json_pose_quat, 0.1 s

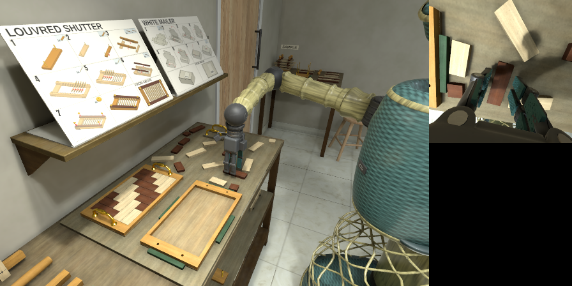R 650 -92 50, 0 0 -100, -40 -92 0, 45. Camera 617 797 634, 11 -87 -47, -99 -13 0
{"arm": {"position": [0.650, -0.092, 0.050], "rotation": [0.001, 0.979, -0.204, 0.001], "gripper": 0.045}}

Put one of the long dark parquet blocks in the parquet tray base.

{"arm": {"position": [0.651, -0.092, 0.039]}}
